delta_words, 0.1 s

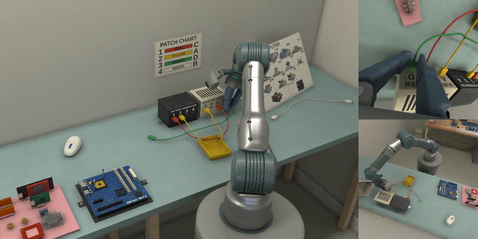R 239 1035 1653, -21 97 -10, -84 -23 -49, 17. Base. Camera 1909, 1 56 83, 100 -2 0

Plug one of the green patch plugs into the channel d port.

R left 4 away 7 tipaway 0 close 16 B500500500
